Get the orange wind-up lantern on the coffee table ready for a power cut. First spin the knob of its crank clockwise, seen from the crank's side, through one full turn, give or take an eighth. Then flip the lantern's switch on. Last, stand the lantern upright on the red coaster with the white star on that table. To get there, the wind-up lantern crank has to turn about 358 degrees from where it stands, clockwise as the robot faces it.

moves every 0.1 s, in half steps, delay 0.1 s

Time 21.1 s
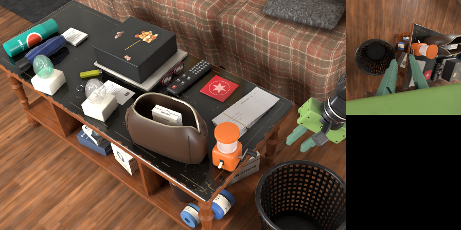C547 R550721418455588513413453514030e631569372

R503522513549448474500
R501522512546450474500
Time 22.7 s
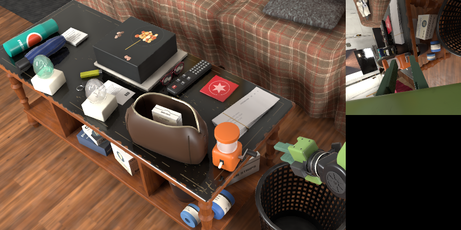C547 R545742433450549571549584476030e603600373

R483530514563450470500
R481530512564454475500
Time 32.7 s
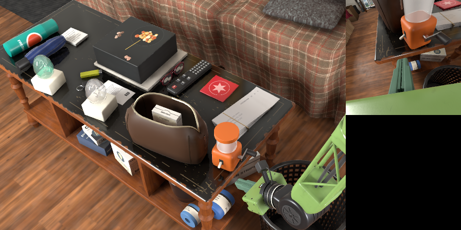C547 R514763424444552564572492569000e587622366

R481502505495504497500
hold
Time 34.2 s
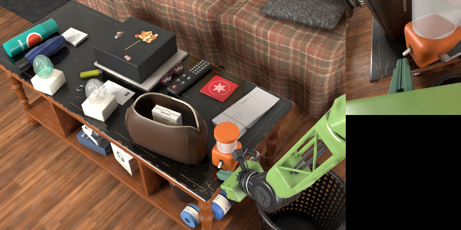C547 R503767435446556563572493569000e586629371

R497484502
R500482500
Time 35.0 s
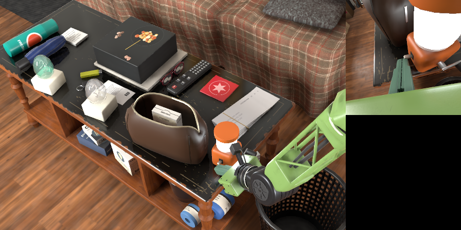C547 R502763436446556562572493569000e588626371

R522470473501502502500
R523442474500502503500
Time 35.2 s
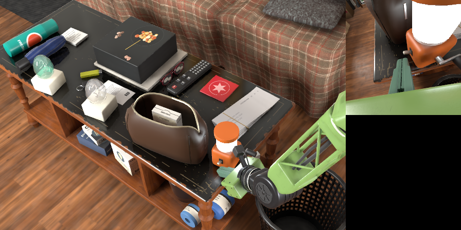C547 R504762433445556562572493569000e588624370

R526422475497502502500
R531414478497504502500
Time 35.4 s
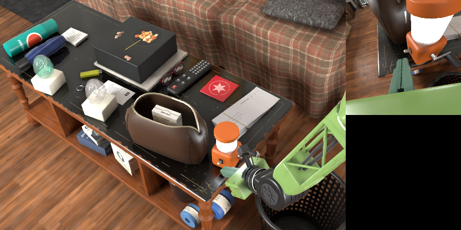C547 R507756430445556562572494569000e590618367

R534414491500504503500
R535418508498504504540
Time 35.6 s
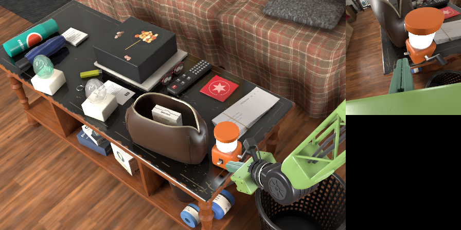C547 R510746428445556563573495568000e593609365

R535426526498504504540
R534436537498506504540
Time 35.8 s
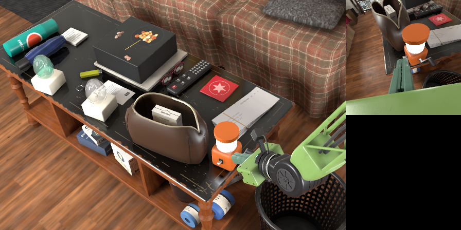C547 R514737428445555563574497567001e598601364

R526456533498504504540
R516472523500502503540
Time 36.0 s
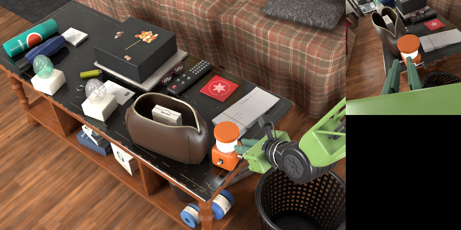C547 R518730432446555564576498565024e603595366

R508486514498502501540
R502496506500500500537
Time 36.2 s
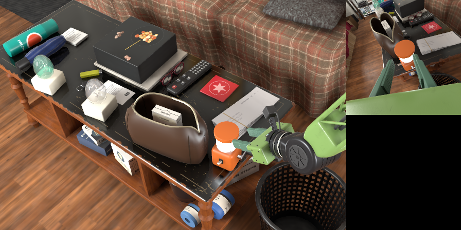C547 R520727435446554564576500565053e606592367

R500500500500500500500
hold
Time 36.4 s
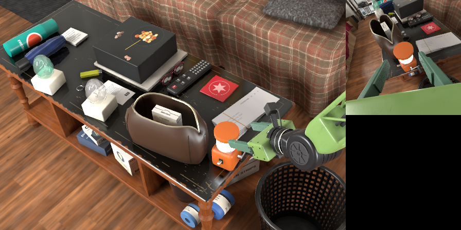C547 R520726436446554564576500565082e606592367

R498500501
R492510509
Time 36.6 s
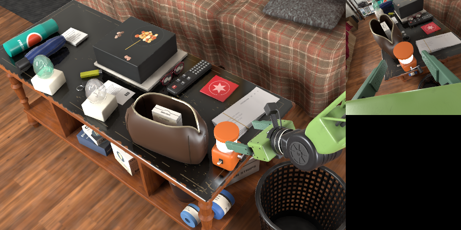C547 R520726436446554564576500565090e606592367

R482518519
R471528531
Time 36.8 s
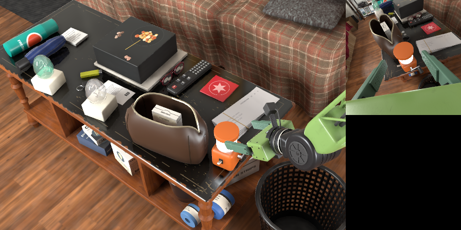C547 R520727436446554564576500565090e606593368

R465534540
R467536539
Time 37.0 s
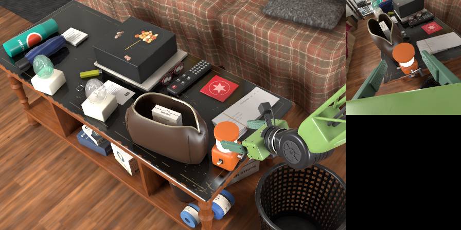C547 R516729440446554564576500565090e604597370

R470528534
R478522527
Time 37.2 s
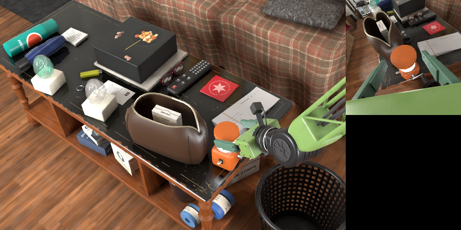C547 R513734444446555564576500565090e602602373

R483516521
R490510510
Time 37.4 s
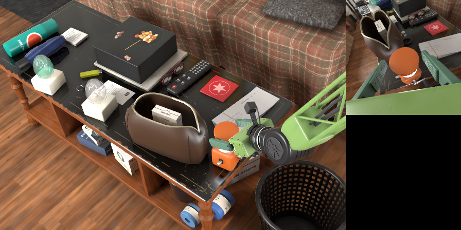C547 R510736447446555564576500565090e600606375

hold
hold
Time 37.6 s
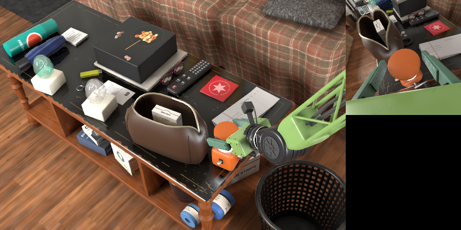C547 R509738449446554564576500565090e600608375

R500498500500500500470
hold
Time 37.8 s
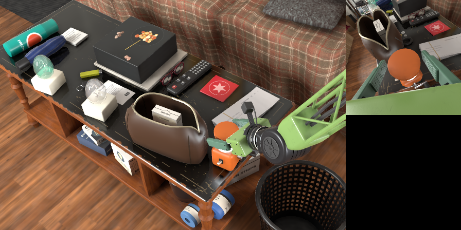C547 R509738449446554564576500565090e600608375

hold
hold
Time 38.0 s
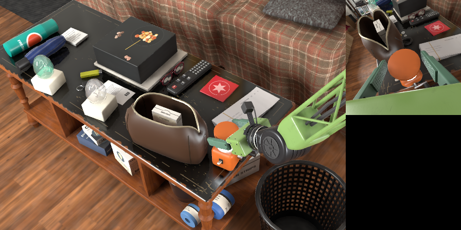C547 R509737449446554564576500565074e600608375

hold
hold
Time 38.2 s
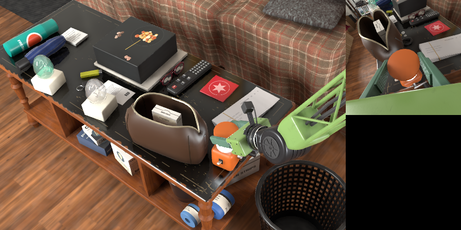C547 R509737449446554564576500565069e600608375

R500500500
hold
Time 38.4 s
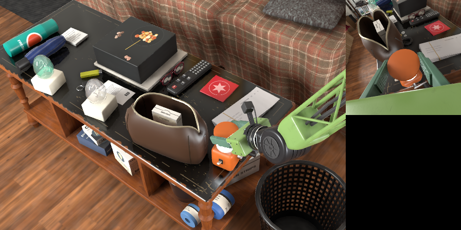C547 R509737449446554564576500565069e600608375

hold
R500488500
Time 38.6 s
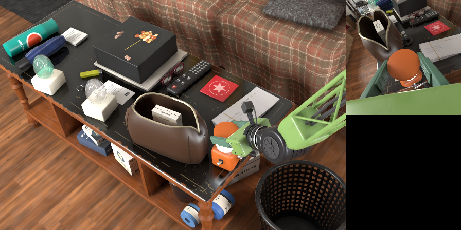C547 R509737449446554564576500565069e600608375

R501474502
R507454509
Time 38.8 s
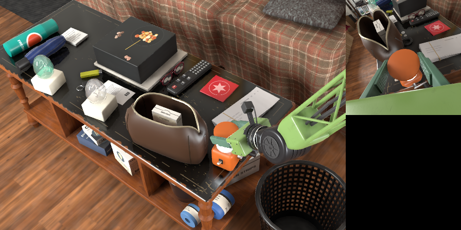C547 R509737449446555564576500565069e600607375

R514446514501502502500
R515456516501504502500
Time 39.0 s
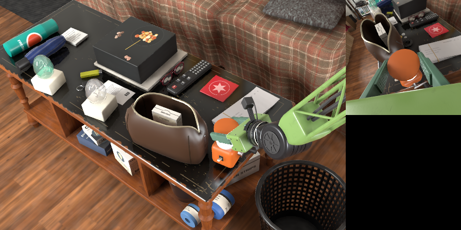C547 R509733450446555564576500565069e602604375

R513472513
R507488509
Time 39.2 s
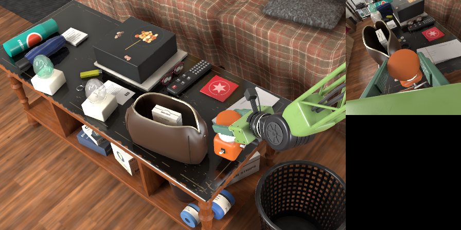C547 R511727452447554565577500563069e604600375

hold
hold
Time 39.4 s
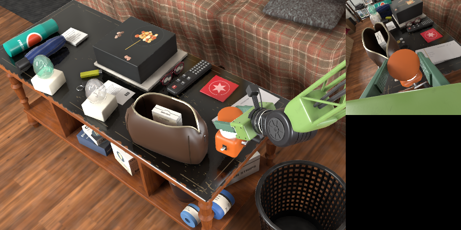C547 R512726453447554565577500563069e605599376

hold
R511498511500502500500
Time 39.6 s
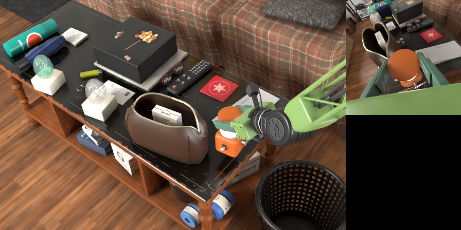C547 R512726453447554565577500563069e605600375

R525498526500504500500
R540496547501506502500
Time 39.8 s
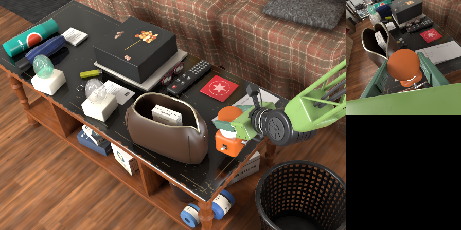C547 R513726454447554565578500563069e606599376

R549496566501508502500
R549498581500510500500
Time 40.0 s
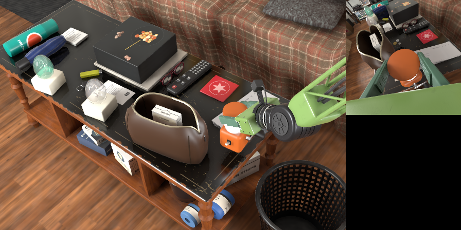C547 R517726459448554567579500561069e608599379

R536498591500512500500
R514500596500510500500
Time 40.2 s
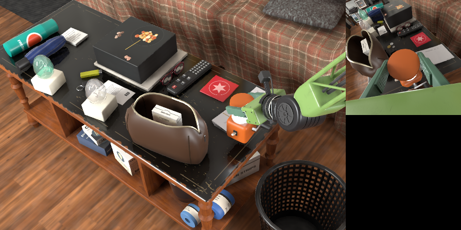C547 R523726468451554568581500558069e611600384

R494500599
R480498597501504502500
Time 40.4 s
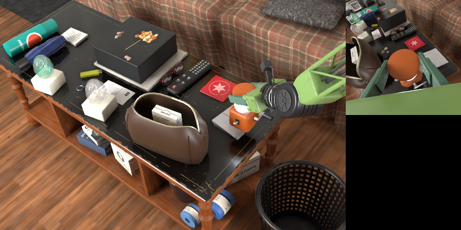C547 R524727479454554570584500555069e612603389

R473498595503504500500
R468498594502504499500
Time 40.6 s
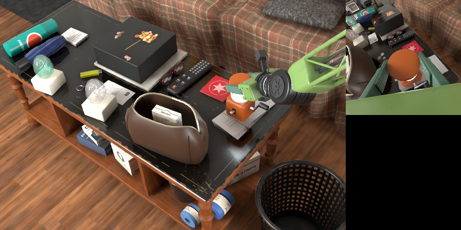C547 R523727490455554571584500554069e613608395

R468498594500504500500
R468496589501504502500
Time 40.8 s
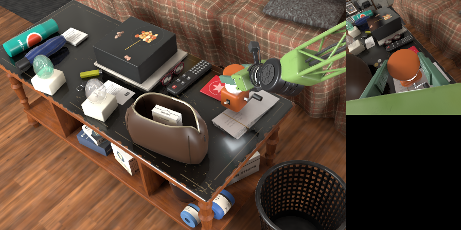C547 R519727501457555572585500552069e612615400

R472498584501504502500
R472502578501504502500
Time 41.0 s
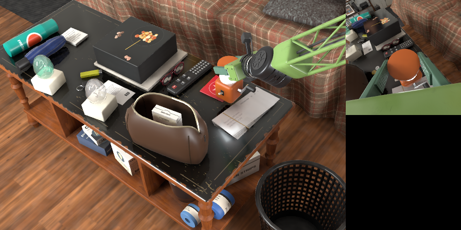C547 R516727511458555572586500551069e612623404

R475508571
R480516552503502500500
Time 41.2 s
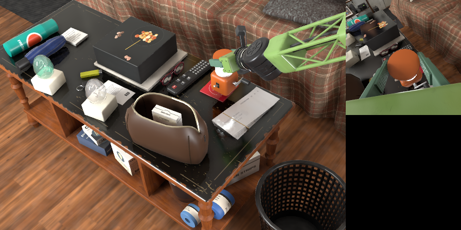C547 R513728520459554573587500549069e611631408

R489526524
R495530504500500500500
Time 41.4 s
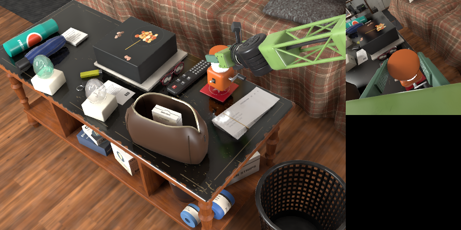C547 R511730526459554574587500548069e610638411

R499524498
R500514497
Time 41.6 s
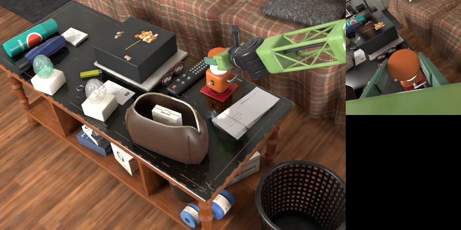C547 R510734527459554574587500548069e609642412

hold
hold
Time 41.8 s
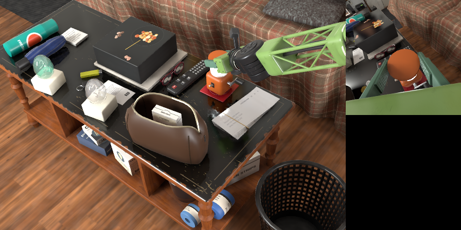C547 R510736527459554573587500549069e609643412

R500498500
hold
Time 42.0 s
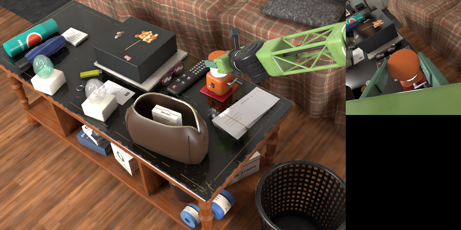C547 R510736527459554573587500548069e609643412

R500500500500500500525
hold
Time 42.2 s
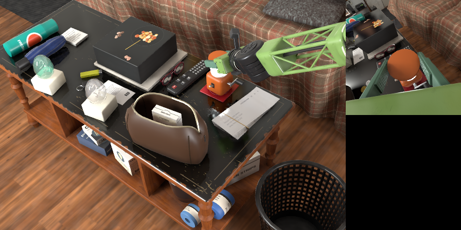C547 R510736527459554573587500548069e609643412

hold
hold
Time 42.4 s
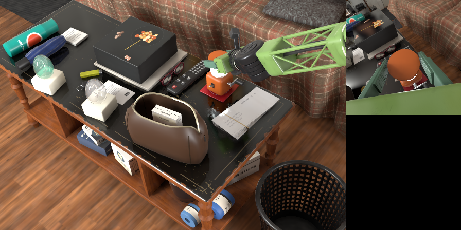C547 R510736527459554573587500549080e609643412

hold
hold
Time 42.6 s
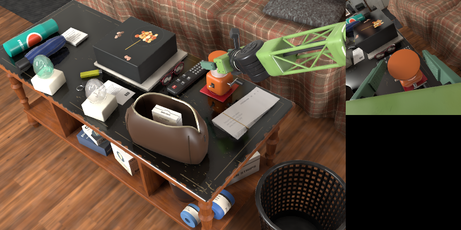C547 R510736527459554573587500549094e609643412

R502496496
R506488488
R514472476
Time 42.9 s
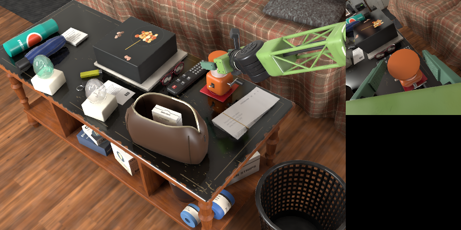C547 R510736526459554573587500548094e609643412

R521460463
R527450453
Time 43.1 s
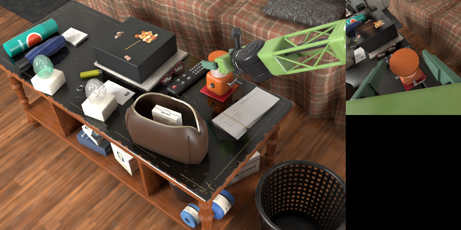C547 R512733524459554573587500549094e610638411

R530446448
R532446447
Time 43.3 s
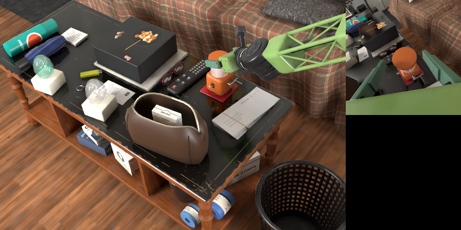C547 R515728519459554574587500549094e611629408

R529450449
R522460457
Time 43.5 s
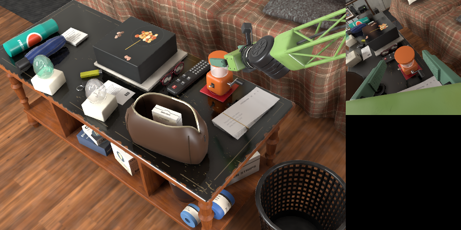C547 R518721513459554574587500549094e614619404

R516470469
R509484483
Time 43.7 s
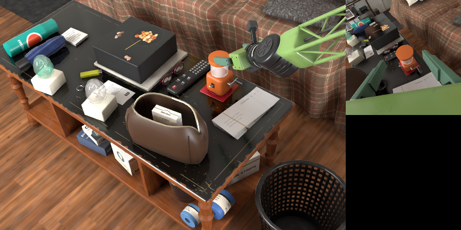C547 R521716508459554574587500549094e615612401

R505494493
hold
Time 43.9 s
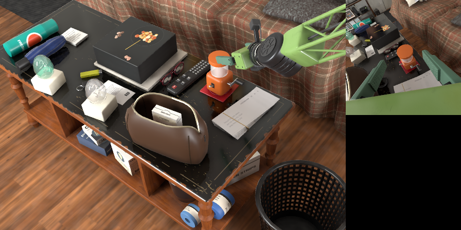C547 R522714506459554574587500549094e616609399

hold
hold
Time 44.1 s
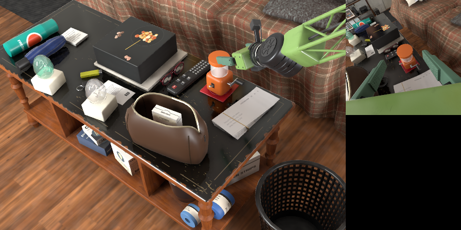C547 R522714505459554573587500549094e616608399

hold
hold
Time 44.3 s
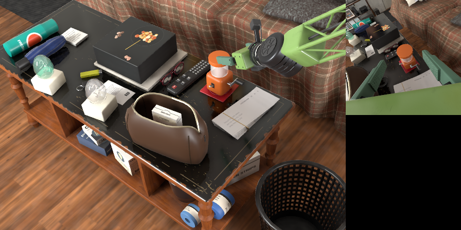C547 R522714506459554573587500549094e616608399

hold
hold
